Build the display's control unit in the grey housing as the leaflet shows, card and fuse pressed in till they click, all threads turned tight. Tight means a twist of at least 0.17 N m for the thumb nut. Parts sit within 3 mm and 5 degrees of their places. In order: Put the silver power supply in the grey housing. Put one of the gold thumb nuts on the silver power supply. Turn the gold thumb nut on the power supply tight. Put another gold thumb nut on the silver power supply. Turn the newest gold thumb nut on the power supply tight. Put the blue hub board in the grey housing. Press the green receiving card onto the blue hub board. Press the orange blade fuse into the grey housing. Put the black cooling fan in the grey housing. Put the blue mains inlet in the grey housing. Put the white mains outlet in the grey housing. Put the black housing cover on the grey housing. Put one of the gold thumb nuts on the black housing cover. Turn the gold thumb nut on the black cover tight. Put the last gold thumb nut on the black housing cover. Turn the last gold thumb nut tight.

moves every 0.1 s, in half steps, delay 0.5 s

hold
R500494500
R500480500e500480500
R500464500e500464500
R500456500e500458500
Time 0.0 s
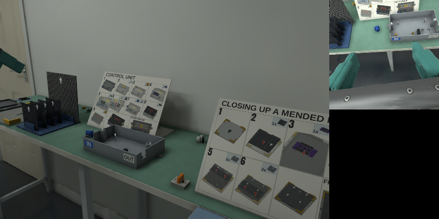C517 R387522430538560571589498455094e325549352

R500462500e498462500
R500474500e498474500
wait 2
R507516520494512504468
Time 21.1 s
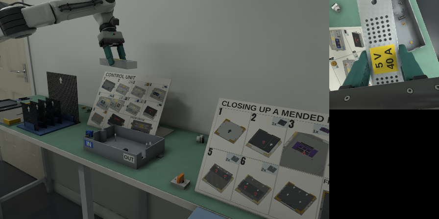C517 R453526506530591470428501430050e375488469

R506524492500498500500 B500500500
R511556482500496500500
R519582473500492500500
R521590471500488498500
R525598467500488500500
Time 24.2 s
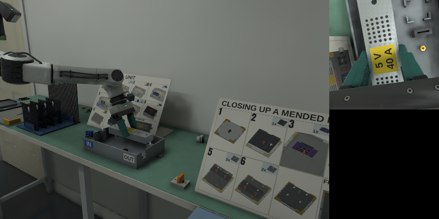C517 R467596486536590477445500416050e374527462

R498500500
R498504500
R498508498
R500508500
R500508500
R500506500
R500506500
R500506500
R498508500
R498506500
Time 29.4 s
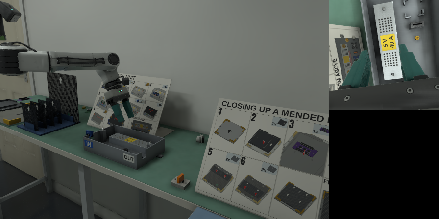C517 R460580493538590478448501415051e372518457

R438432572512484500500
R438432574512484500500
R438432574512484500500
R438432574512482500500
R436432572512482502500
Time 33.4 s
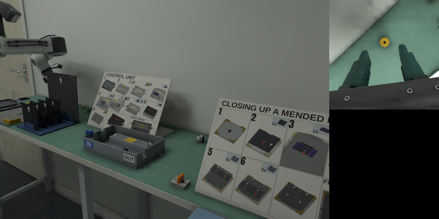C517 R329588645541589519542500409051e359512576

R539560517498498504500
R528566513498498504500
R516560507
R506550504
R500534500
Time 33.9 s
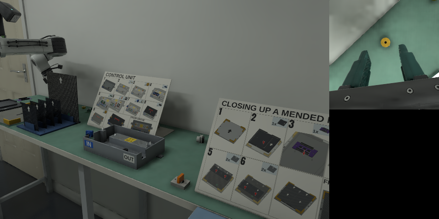C517 R331589646541589519542500409051e360513575

R500522500
R500512500
hold
hold
R500498500500500500460
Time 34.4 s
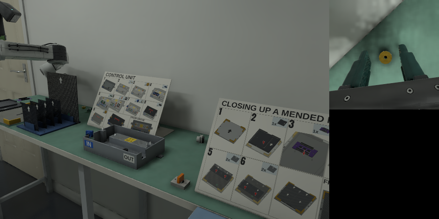C517 R337605649539590518543500410051e359523575

R500498500500500500460
R498498500500500500460
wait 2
R500498498500500500460
R500498498500500500463
R500500500
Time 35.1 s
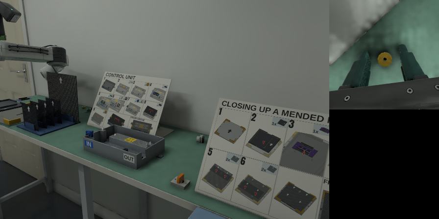C517 R338608649539590518543500410051e359525575

hold
R500500500
hold
hold
R500486500
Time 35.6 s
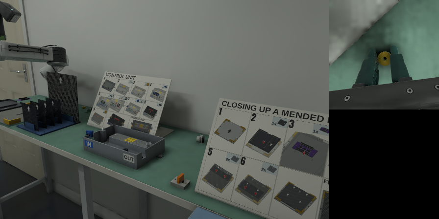C517 R337608649539590518543500410024e359525575

R502470500
R502448500
R504432496
R514412486
R525402473500502500500
R541404459502504502500
R554414446504504504500
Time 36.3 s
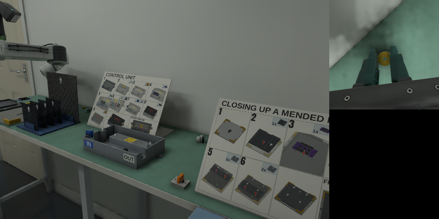C517 R338604649539590518543500410023e359523575

R564426436506504506500
R566434432508504508500
R568440432510504510500
R570440432512504512500
R570440430512506512500
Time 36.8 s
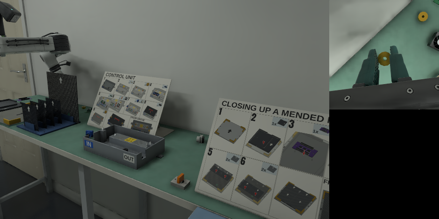C517 R344580642538590519542502409023e367509567

R570438430512506510500
R572444430510506508500
R574450426508508504500
R573460420504508500500
R573468414498510498500
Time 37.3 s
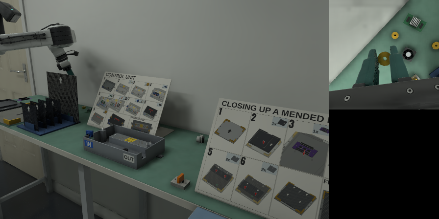C517 R363562623531591527538514408023e382499539

R575480408496512496500
R575488406494512496500
R575494406494512496500
R573498406494512496500
R573500404494512496500
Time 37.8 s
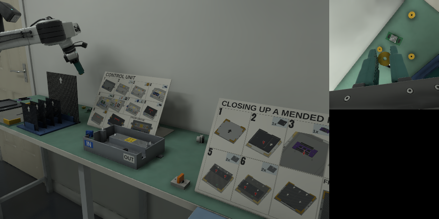C517 R383549603530590531531522407023e386495507

R571504404494512496500
R569512404494512494500
R567520402492512494500
R563530402492512496500
R559540402490512496500
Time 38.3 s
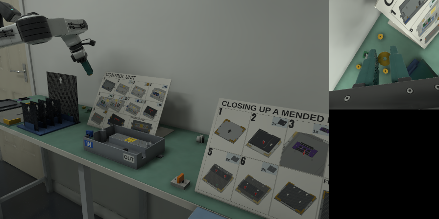C517 R403547577536591523521516404023e382494483

R555548404490512496500
R551554406490510498500
R549556406492510498500
R547556408494510498500
R547556408496508500500
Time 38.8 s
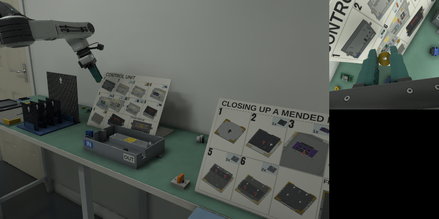C517 R421552550541590513510509401023e375496465

R549556408496508500500
R547558408498508500500
R545562413500506500500
R540564425500504500500
R532566441
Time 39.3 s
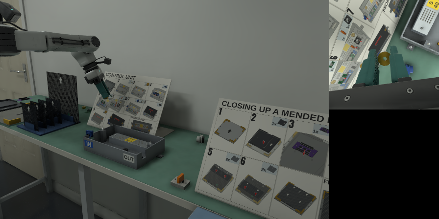C517 R435568525543590502501502400023e369503454

R519560463500502498500
R509552482
R504538494
R500526498
R498510500
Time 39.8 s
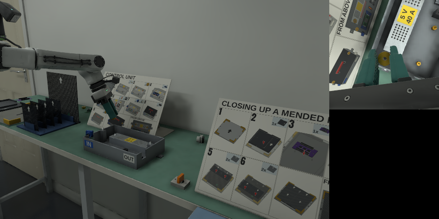C517 R447585502542591499496501400023e364514447

hold
hold
hold
hold
hold
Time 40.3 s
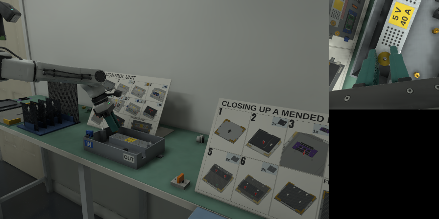C517 R449596498543590498495500400023e364522447

hold
R500502500
R502506500498500500500
R502510500
R500510502
R498510500
R498508500
R500506500
hold
R500502500
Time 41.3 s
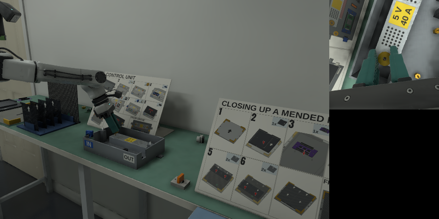C517 R449597498543590498495500400023e364522447

hold
hold
R500502500500500502514
hold
hold
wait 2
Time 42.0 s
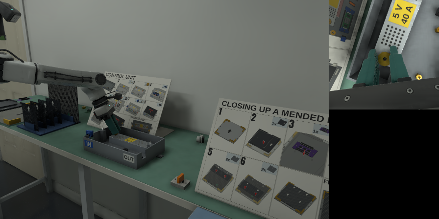C517 R449599499543590497495500400023e364523448

hold
R498500502500484506500
R496502502499456518500
R494502500497436528500
R494504502491426532500
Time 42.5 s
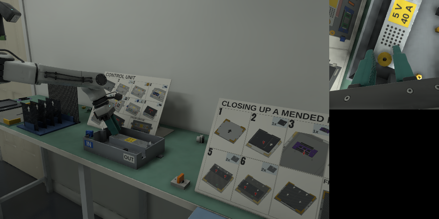C517 R449599498542591497494500400036e364523448

R494504502487420534500
R494504500481416533500
R496502498477412529500
R498500498483412517500
R500500500492412504500
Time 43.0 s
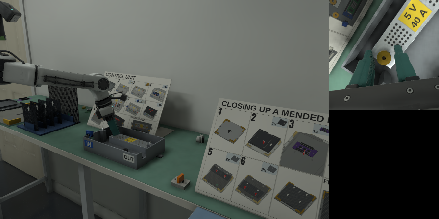C517 R448600499527596507529499404037e365524449

R500500498498412500500
R500500500500414500500
R500500500500414500500
R498498500500412500500
R498498500500412500500
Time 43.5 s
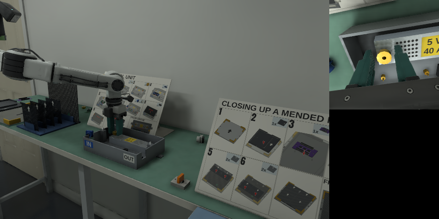C517 R447601499500600501589501454037e375524463

R500500498502414500500
R500500500502414500500
R500500500500418500463
R500500500500446500500
R500500500500480500500
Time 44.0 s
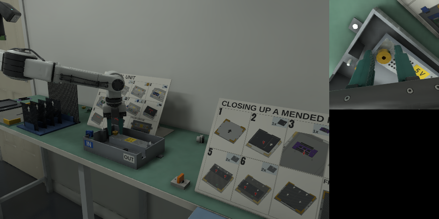C517 R447601499500600500594500534037e375523463

hold
hold
hold
hold
hold
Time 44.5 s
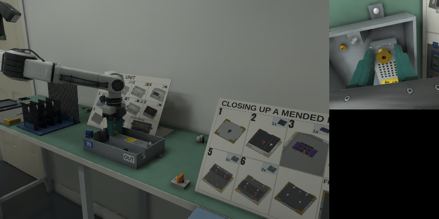C517 R447601499500600500555500584036e375524463

R500500500500546500500
R500500500500592500500
R500500500500610500500
R500500500500612500500
R500500500498612500500
R500500500498610500500
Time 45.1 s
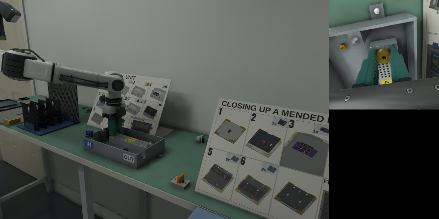C517 R447601499500600500555500584024e375524463

R500500502500610500500
R500500500500612500500
R500500500500612500500
R500500500500612500500
R502500500500612500500
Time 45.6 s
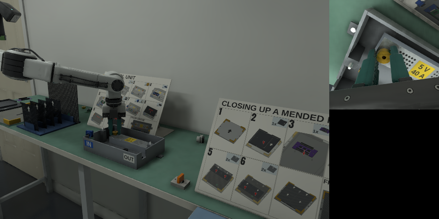C517 R447601499500600500600500503024e375523463

R502500500500612500500
R502500500500612500500
R502500500500612500500
R502500500500612500500
R502500500500612500500e502506502
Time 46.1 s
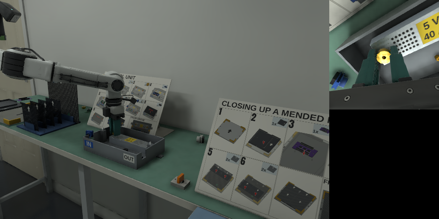C517 R447601499500600500553500415024e375523463

R502500500500612500500
R502500500500612500500
R500500500500612500500
R500500500500612500500
R500500500500612500500
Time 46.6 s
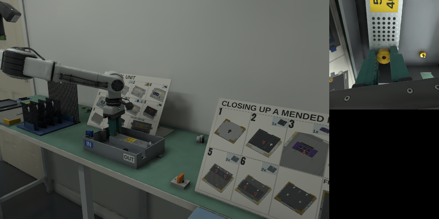C517 R447601499500600500453500412024e375522463

R500500500500604500500
R500500500500564502500
R500500500500522502510
R500500500500504500507
hold
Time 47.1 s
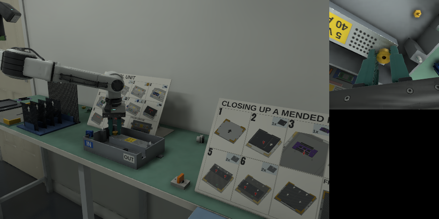C517 R447601499500600500400500497024e375523463

hold
hold
hold
R500500498500492500500
R500500498500454500500
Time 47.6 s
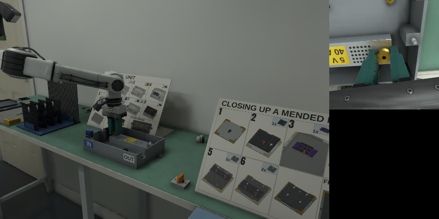C517 R447601499500600500411500546024e375522463

R500498500500412500500
R500498500500392500500
R500500500500388500500
R498500500500388500500
R498500500500388500500
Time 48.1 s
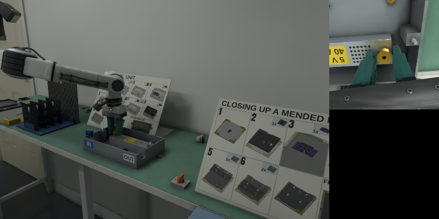C517 R447601499500600500410500543031e375522463

R500498500500388500500
R500498500500390500500
R500500502502390500500
R500500500502388500500
R500500500500388500500
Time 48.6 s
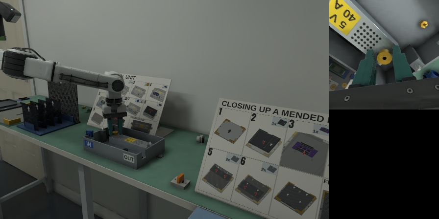C517 R447601499500600500412500452031e375523463

R500498500500388498500
R500498500500388500500
R500500498500388500500
R500500500500388500500
R500500500502390500500
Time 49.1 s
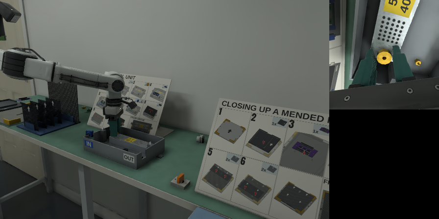C517 R447601499499600500497500400031e375523464

R500500500502390500500
R498500500500388500500
R498498500500388500500
R500498500500388500500
R500500500500388500500
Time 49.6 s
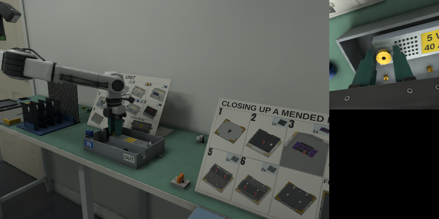C517 R447601499500600500585500448031e375523463

R500500500500396500500
R500500500500436500500
R500500500500478500500
R500498500500496500500
R500498500500500500469
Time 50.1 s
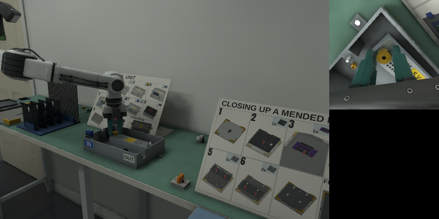C517 R447601499500600500588500548031e375523463

hold
hold
hold
hold
hold
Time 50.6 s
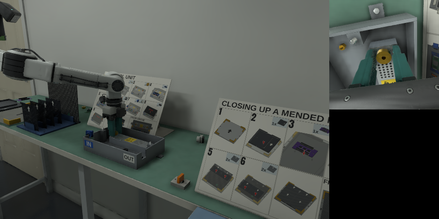C517 R447601499500600500554500584031e375524463

R500500500500508500500
R500500500500546500500
R500500500500588500500
R500500500500608500500
R500500500500610500500
